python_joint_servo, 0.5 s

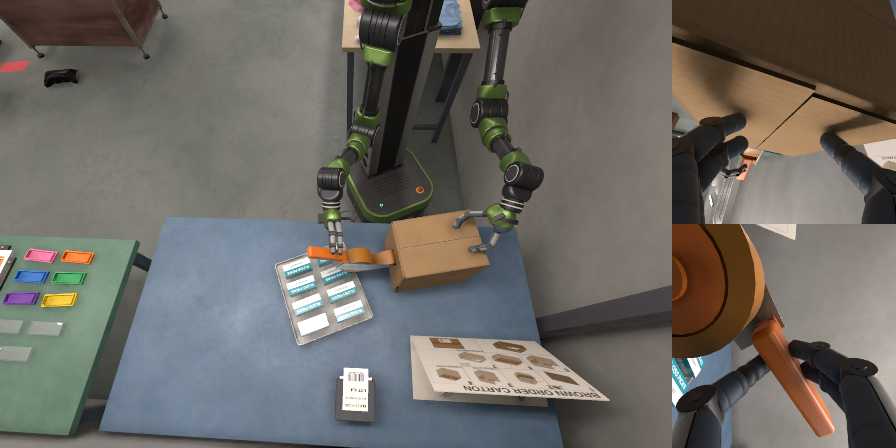R joints 46 8 109 18 -68 -33, 579 -596 1018, 96 -29 2, 3 16 99, 19, tips 0 -19 145, 12 12 147, -12 21 147. L joints -25 41 71 16 -61 -136, 691 -195 1008, -5 -72 -70, 100 1 -9, 67, tips 0 42 146, 12 -42 147, -12 -40 147. Torso joints 588. Base. Camera 882 -696 1910, -40 14 -91, 39 92 -3
right.servo_j([0.802, 0.140, 1.900, 0.311, -1.191, -0.568])
right.gripper.move(0.019)
right.move_thumb(0.000, -0.019, 0.145)
right.move_index(0.012, 0.012, 0.147)
right.move_middle(-0.012, 0.021, 0.147)
left.servo_j([-0.432, 0.723, 1.238, 0.277, -1.060, -2.377])
left.gripper.move(0.067)
left.move_thumb(0.000, 0.042, 0.146)
left.move_index(0.012, -0.042, 0.147)
left.move_middle(-0.012, -0.040, 0.147)
torso.move(0.588)
base.move(0.000, 0.000, 0.000)

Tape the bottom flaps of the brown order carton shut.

right.servo_j([0.800, 0.148, 1.909, 0.327, -1.216, -0.545])
right.gripper.move(0.004)
right.move_thumb(0.000, 0.005, 0.134)
right.move_index(0.012, 0.006, 0.145)
right.move_middle(-0.012, -0.004, 0.136)
left.servo_j([-0.435, 0.719, 1.215, 0.275, -1.053, -2.383])
left.move_thumb(0.000, 0.043, 0.146)
left.move_index(0.012, -0.040, 0.148)
